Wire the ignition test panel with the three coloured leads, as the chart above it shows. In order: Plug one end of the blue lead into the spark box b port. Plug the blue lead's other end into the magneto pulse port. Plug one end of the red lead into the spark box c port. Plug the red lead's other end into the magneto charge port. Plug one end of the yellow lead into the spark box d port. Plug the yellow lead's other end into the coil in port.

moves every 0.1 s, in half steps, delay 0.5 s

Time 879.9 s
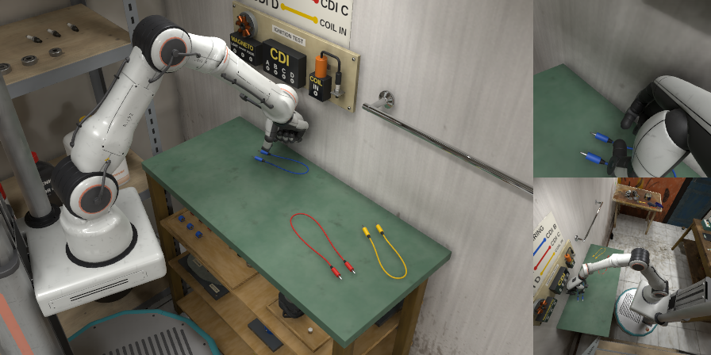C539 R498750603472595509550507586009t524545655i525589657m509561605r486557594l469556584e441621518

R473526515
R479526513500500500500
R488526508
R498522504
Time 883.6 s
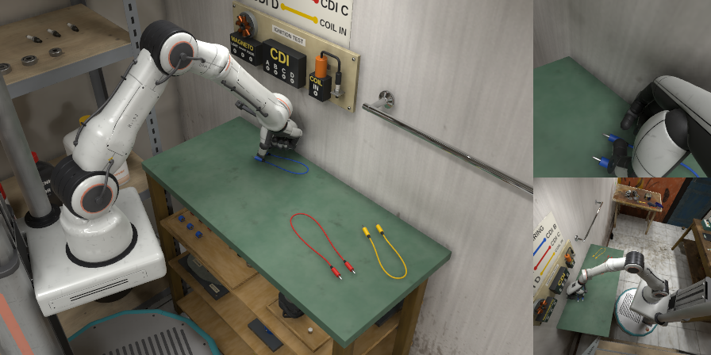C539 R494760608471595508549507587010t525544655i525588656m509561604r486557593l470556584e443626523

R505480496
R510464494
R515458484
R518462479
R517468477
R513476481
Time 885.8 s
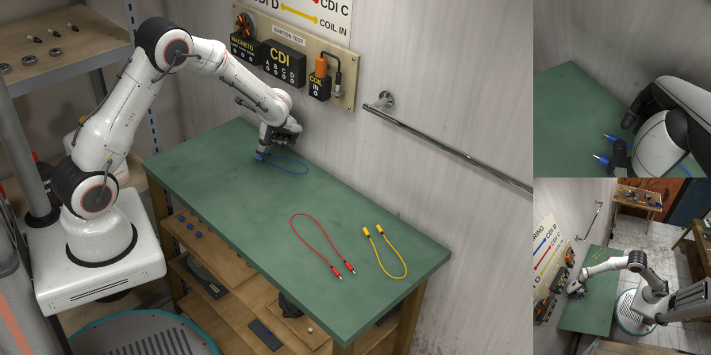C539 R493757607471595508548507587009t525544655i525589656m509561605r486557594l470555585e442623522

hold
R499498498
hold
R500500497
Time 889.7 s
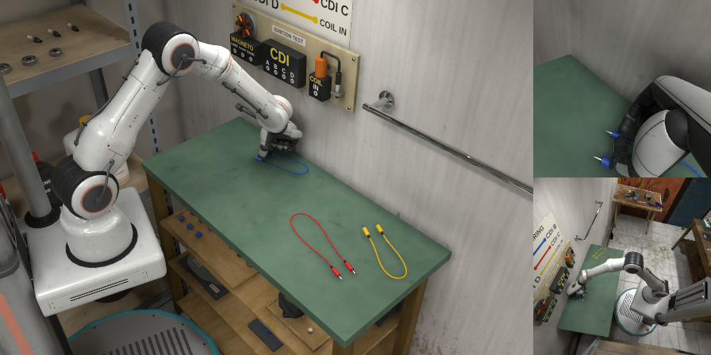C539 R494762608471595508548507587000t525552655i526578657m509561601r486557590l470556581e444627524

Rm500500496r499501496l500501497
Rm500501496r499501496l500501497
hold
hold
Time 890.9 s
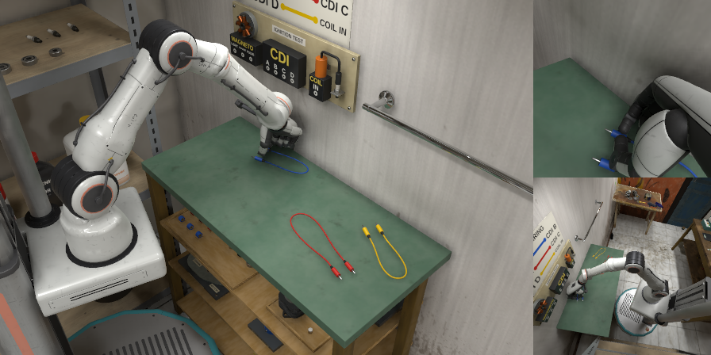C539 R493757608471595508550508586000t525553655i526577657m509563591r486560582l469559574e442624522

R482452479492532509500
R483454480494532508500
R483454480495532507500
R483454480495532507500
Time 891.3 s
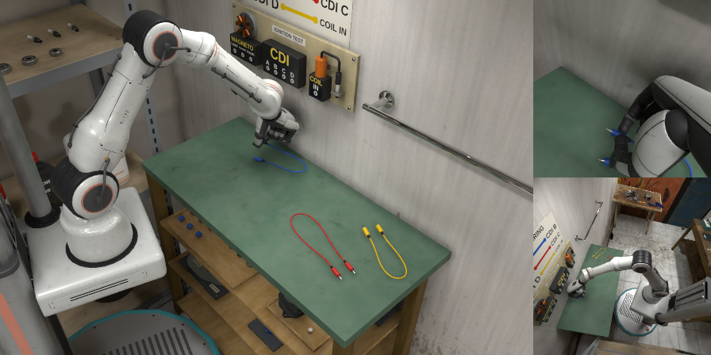C539 R491748605469595510565514575000t525553655i526577657m509564590r486560580l469559573e434616518

R486452481492532507500
R487448482492534507500
R488446484494534505500
R485444483493536504500
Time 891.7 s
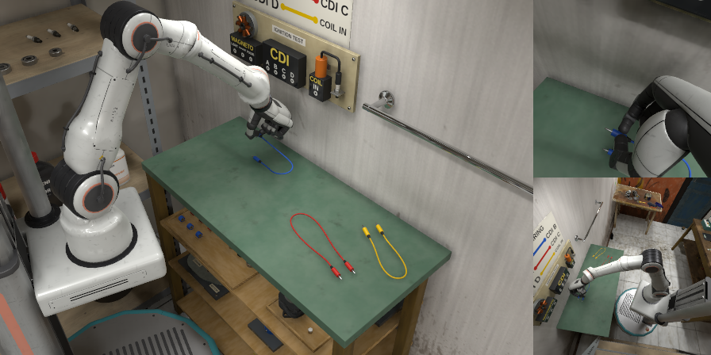C539 R487738601466593514580521556000t525553655i526577657m509564589r486560580l469559573e425609512

R485440486491540502500
R485436486492544499500
R485432486492548497500
R482426486490552495500
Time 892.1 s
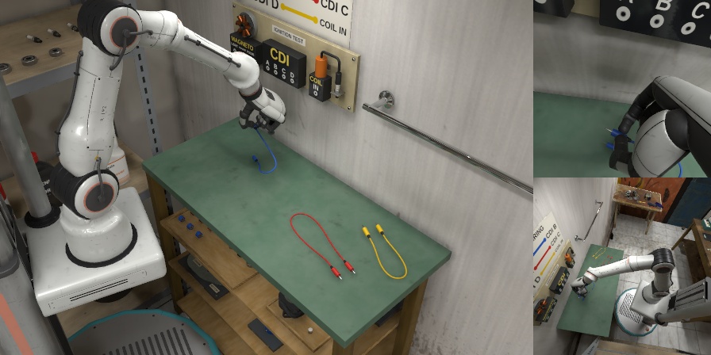C539 R484728598466592520591526533000t525553655i526577657m509564589r486560580l469559573e417605506

R481420487489558491500
R478418487491562487500
R478422490491560484500
R478426490491558484500
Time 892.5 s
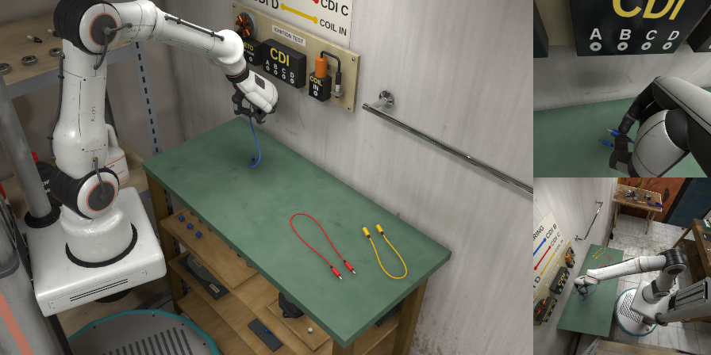C539 R481714596474593526596526500000t525553655i526577657m509564589r486560580l469559573e409601500

R479436492494552484500
R482446492495546486500
R486462493495534488500
R490472495496524493500
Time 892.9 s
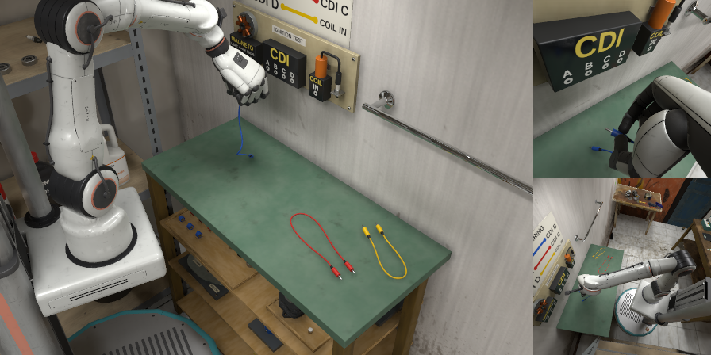C539 R478697593496596528589516457000t525553655i526577657m509564589r486560580l469559573e403600498

R495486497497514497500
hold
hold
hold
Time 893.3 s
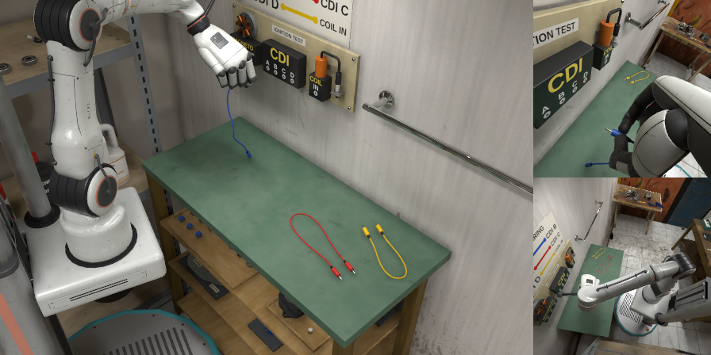C539 R476686592517596523571505429000t525553655i526577657m509564589r486560580l469559573e402601502

hold
hold
hold
R499500496
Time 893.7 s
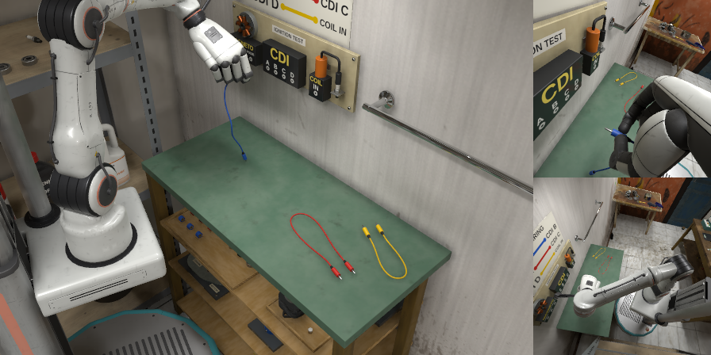C539 R475684592519596521566503425000t525553655i526577657m509564589r486560580l469559573e402601504

hold
R500498497
hold
hold
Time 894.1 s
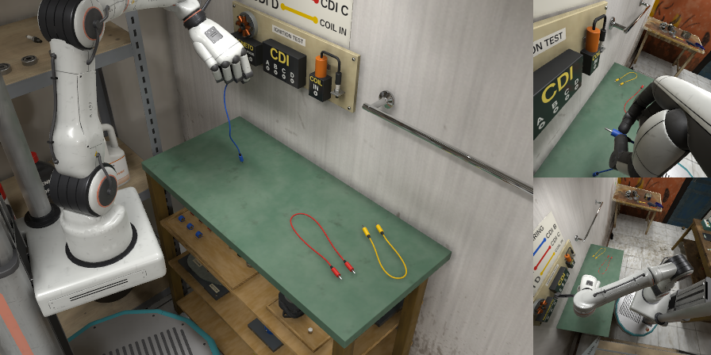C539 R475684592519596521566503425000t525553655i526577657m509564589r486560580l469559573e403601504

hold
hold
R518508508
R535518522498498501500
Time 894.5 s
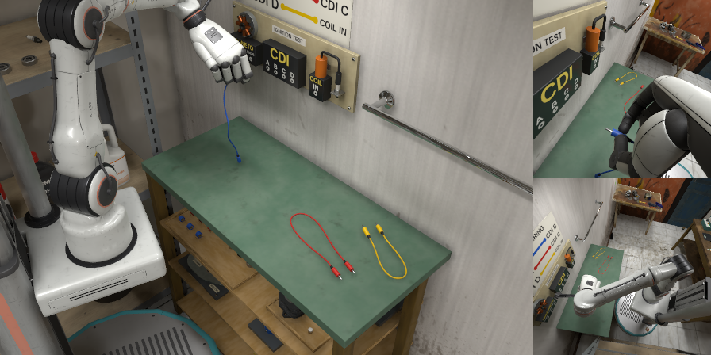C539 R475684591519596521566503425000t525553655i526577657m509564589r486560580l469559573e402601504

R549526532
R552524535498496501500
R548518530
R541510528501498502500
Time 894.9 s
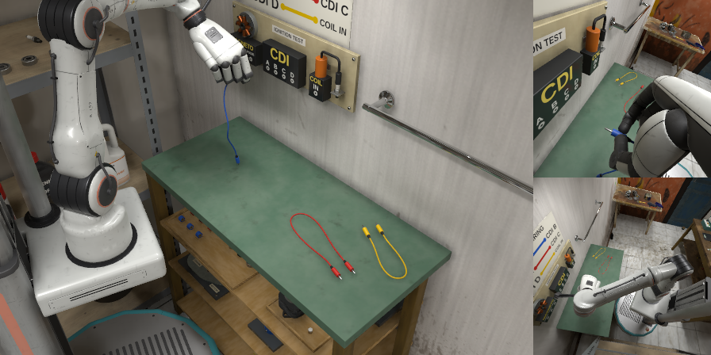C539 R477685592519596521566503425000t525553655i526577657m509564589r486560580l469559573e403602505

R531504523
R524502519
R519500513
R516498510
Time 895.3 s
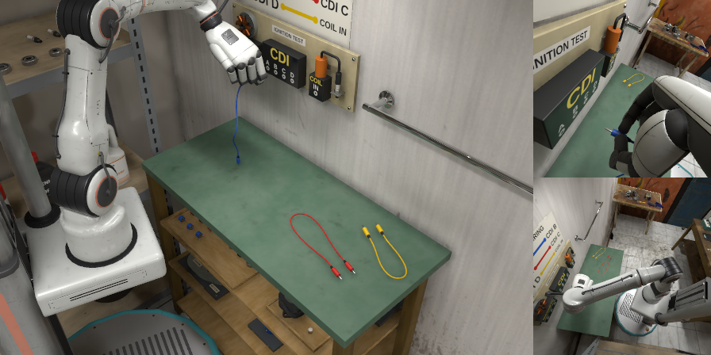C539 R487690600517597519568503426000t525553655i526577657m509564589r486560580l469559573e409606515

R512496508
R508496506
R507496505
R507498505
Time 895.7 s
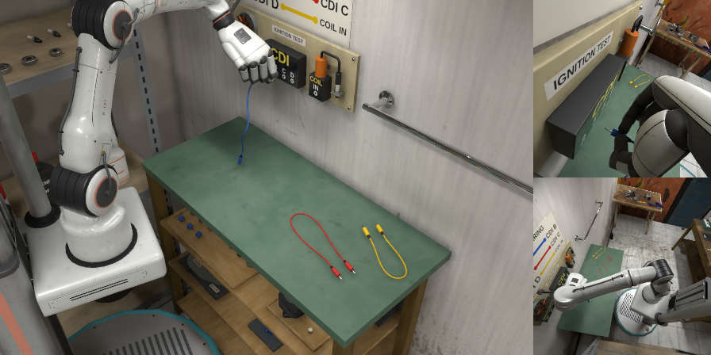C539 R493691604516597520568504427000t525553655i526577657m509564589r486560580l469559573e413609521

R507498505
R505498503
R503498500
hold
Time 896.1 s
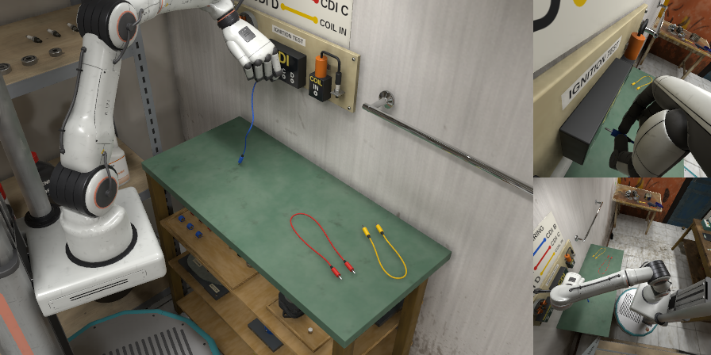C539 R496691606517597520568504427000t525553655i526577657m509564589r486560580l469559573e414611522

hold
R503498500
R505498503
R508498506
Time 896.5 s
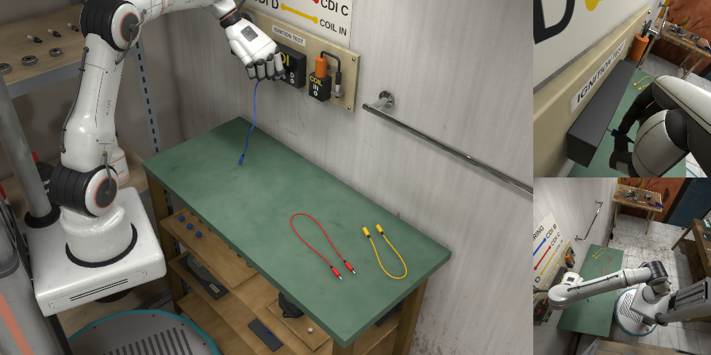C539 R497691607517597520568504427000t525553655i526577657m509564589r486560580l469559573e415611524

R508498506
R508496506
R509498508
R511498509
R509498508
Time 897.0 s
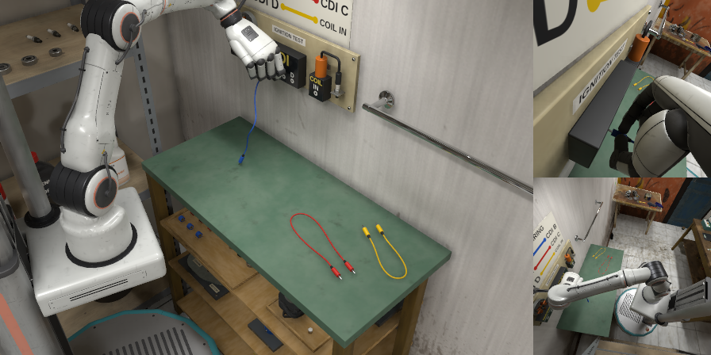C539 R498691608517597520568504427000t525553655i526577657m509564589r486560580l469559573e415612525

R508498506
hold
hold
R504500502t502514493i503486492
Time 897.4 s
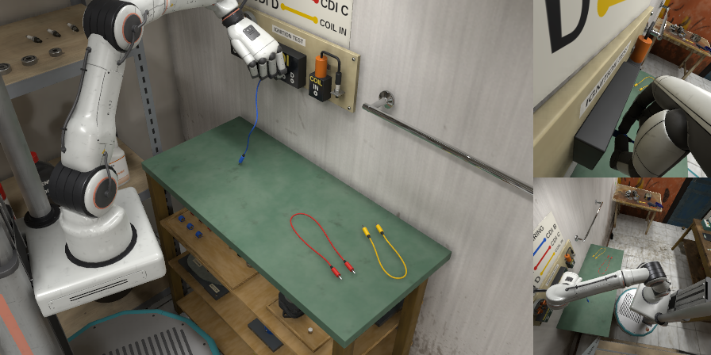C539 R499691609517597520568504426000t524553655i526578657m509564589r486560580l469559573e416613526

R500502497500500500500t501500500i500499500
R500504497t500499500i500501500
R500504497t500498500i500502500
Rt500498500i500502500
Rt500497500i500503500
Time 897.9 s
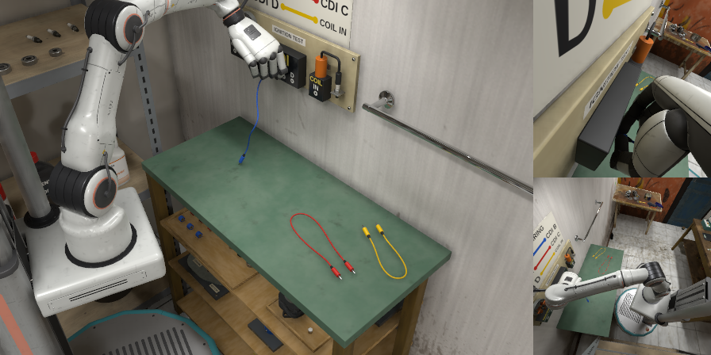C539 R499691609517596520567504426000t524553655i526578657m509564589r486560580l469559573e416613526

Rt500494500i499508500m500499506r500499502l501498503
Rt500494500m500499508r500497509l501496505
Rt500497500i499504500m500500508l501498507
Rt500501500m500500508r500499504l501499504
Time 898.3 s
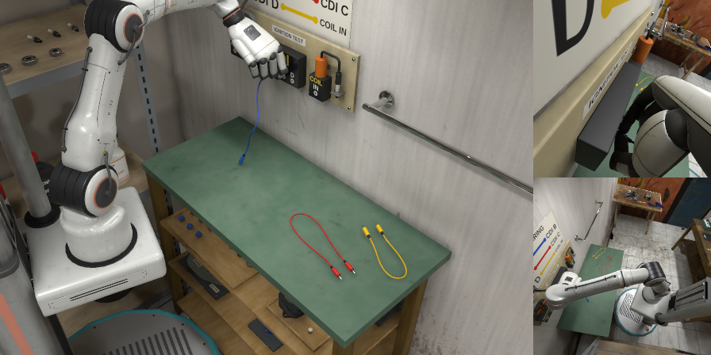C539 R499692609517596520567504426000t524551655i526579657m509564589r486560580l469559573e416613526

Ri500499500m499499507r500500503l501500502
R497496497r500500503l500500502
Rm500500503r500499504l500500502
Rm500500502r500500503l500500502
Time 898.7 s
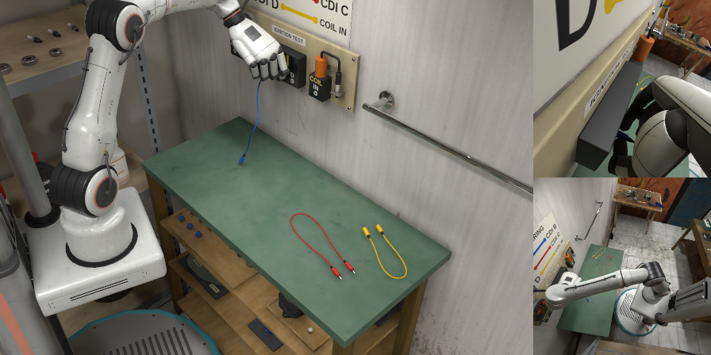C539 R499692609517597520567504426009t524545655i525587657m509563596r486558586l469556577e416613526

Rm500500502r500500503l501500502
Rl501500503
R495488491
R484470482500498500500
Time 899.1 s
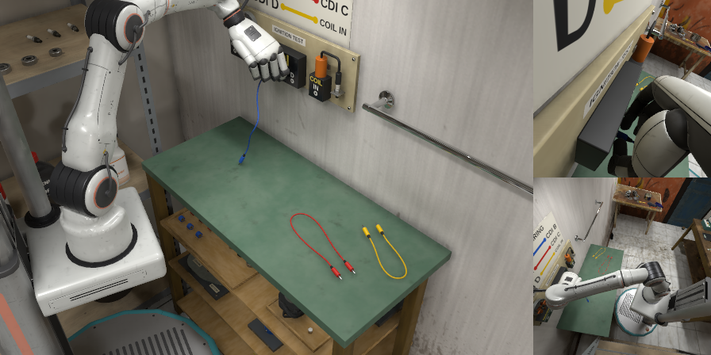C539 R499692609517597520567504426006t524547655i525587657m509562603r486557591l469556581e416613526

R473460473492488497500
R464468468481474493500
R455482467474462491500t500498500i499502500
R446496465467454489500
R440512468464450489500
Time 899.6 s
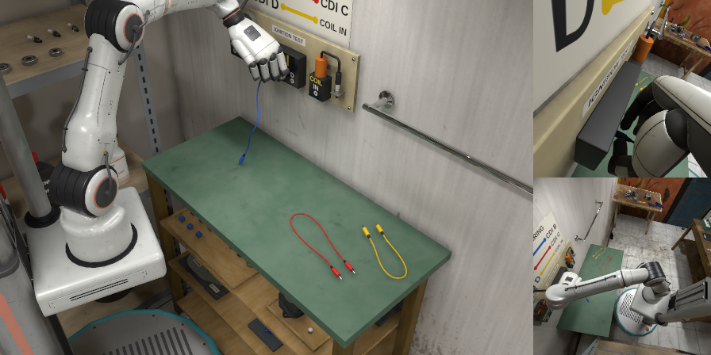C539 R498690608517597520568504426006t524547655i525587657m509561605r486557594l470556584e415611523

R441528475464450492500
R447540482465450493500
R450550488462450493500
R455558494463452495500
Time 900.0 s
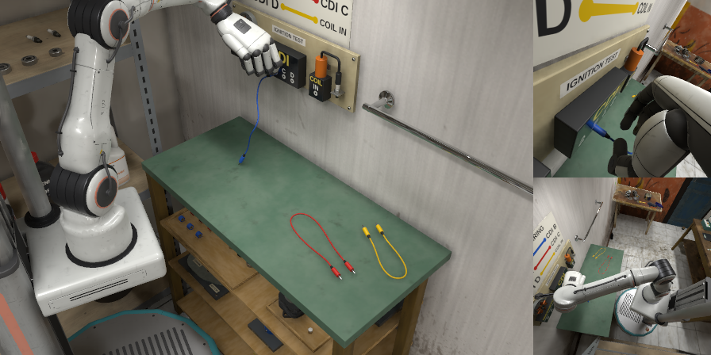C539 R490685602518598510582490443008t524546655i525588657m509562605r486557594l470556584e408605515

R458566497463450498500
R465570499463452498500
R469572501463452498500
R474576504463452498500
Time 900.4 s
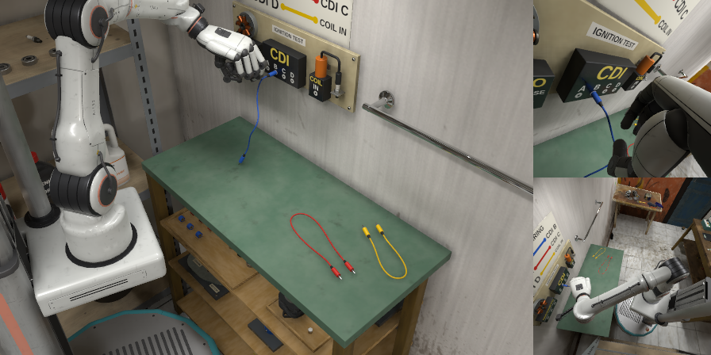C539 R478692596525596491595474484009t524545655i525589657m509562605r486557594l470556584e402603508

R476578505462450499500
R480580504463450500500
R483576505463452500500
R487576503463454500500
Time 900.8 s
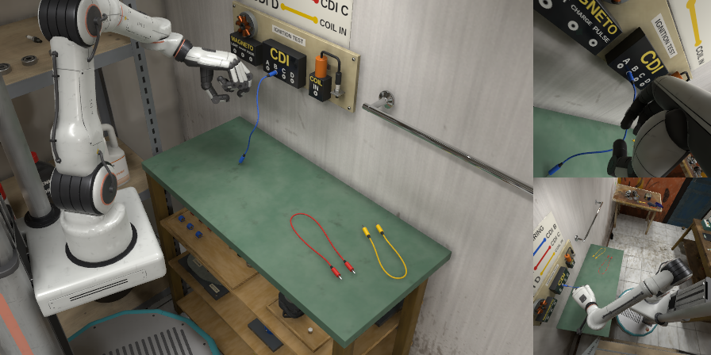C539 R470706595535590474592472527009t524545655i525589657m509562605r486557594l470556584e400603511

R491574502463454500500
R499566498466456501500
R503554497470460499500
R510540496479470500500
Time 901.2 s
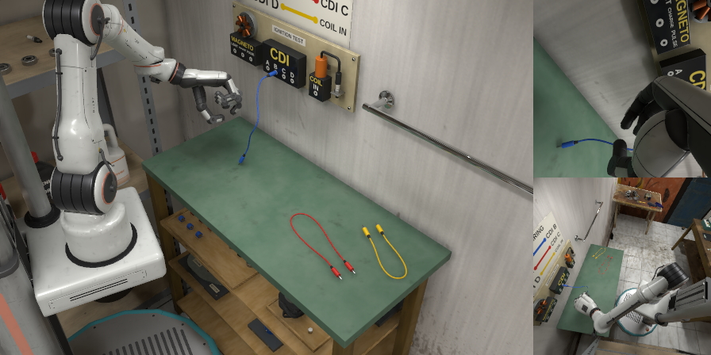C539 R466723596548580463574486565009t524545655i525589657m509562605r486557594l470556584e400606517

R516532494490482501500
R516522494497492503500
hold
hold
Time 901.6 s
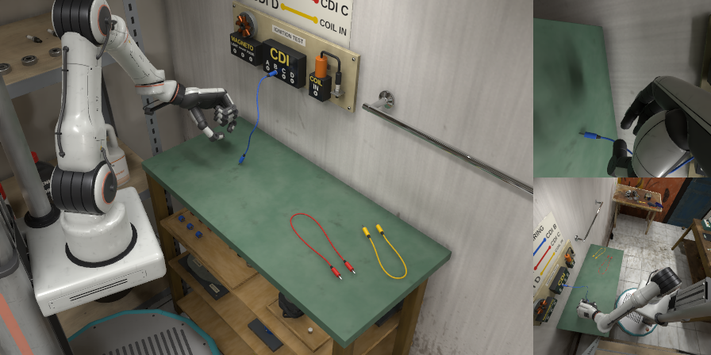C539 R465738596561568460548508587009t524545655i525589657m509562605r486557594l470556584e402609524

hold
hold
hold
hold
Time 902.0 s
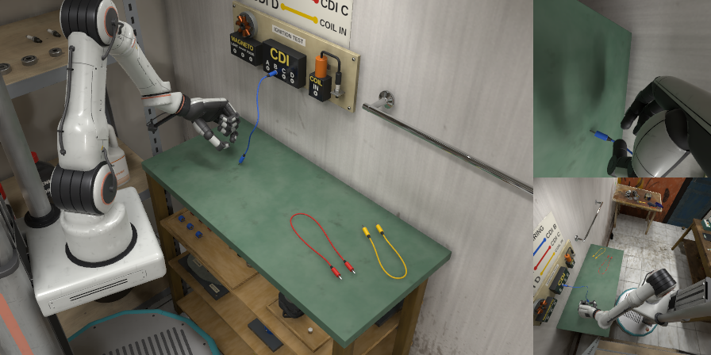C539 R468744595566565462537516592009t524545655i525589657m509562605r486557594l470556584e404611527

R502500499
hold
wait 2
R510516496
R522534494501500502500
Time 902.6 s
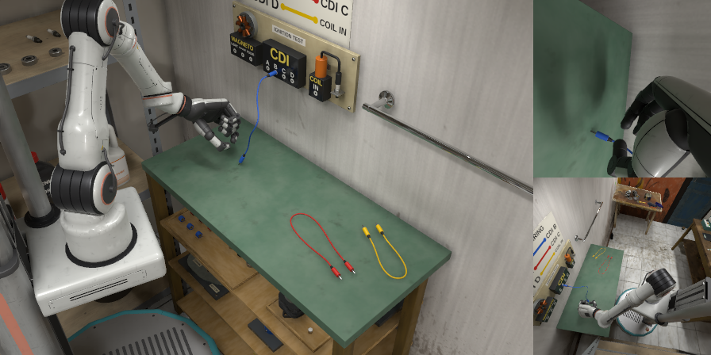C539 R468744596566566462537516592009t524545655i525589657m509562605r486557594l470556584e404611526

R527540492
R525534492501498502500
R520526493501498502500
R518518490
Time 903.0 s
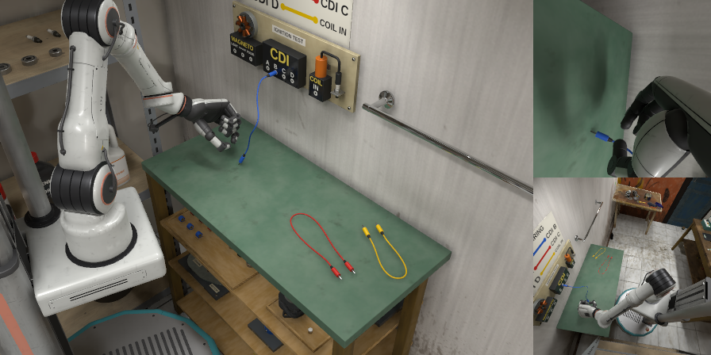C539 R469745596566566462537516592009t524545655i525589657m509562605r486557594l470556584e404612527

R513512491
R511508491
hold
R500500497
